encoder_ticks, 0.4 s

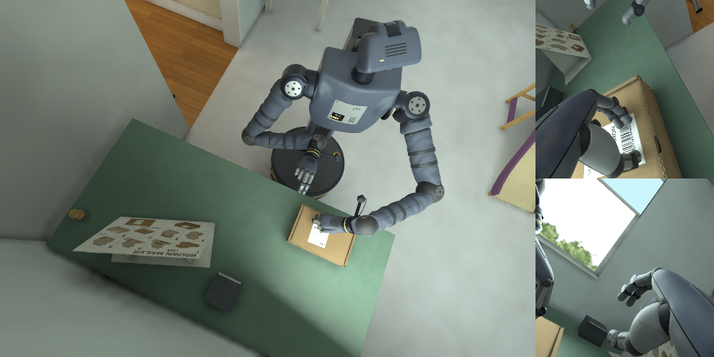R joints 25 28 -76 138 -69 -97 66, 431 -99 974, 87 -17 -47, 46 -9 88, 42, tips 15 18 125, 24 75 126, 7 75 126, -10 41 66, -21 39 60. L joints 68 31 -71 91 93 -66 -38, 523 34 873, 1 -1 -100, -2 100 -1, 39, tips 15 -19 124, 24 -73 125, 6 -74 125, -10 -40 66, -21 -39 59. Torso joints 636. Base. Camera 719 -231 1981, -29 -1 -96, -22 97 5
2336,2370,1179,3617,1264,944,2800,42,15,18,125,24,75,126,7,75,126,-10,41,66,-21,39,60,2820,2406,1241,3079,3102,1298,1620,39,15,-19,124,24,-73,125,6,-74,125,-10,-40,66,-21,-39,59,636,0,0,2048

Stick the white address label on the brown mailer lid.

2336,2371,1179,3617,1265,944,2801,42,15,17,125,24,75,126,7,75,126,-10,41,66,-21,39,60,2843,2365,1252,2999,3120,1268,1585,40,15,-19,124,24,-74,125,6,-75,125,-10,-40,67,-21,-39,60,635,0,0,2048
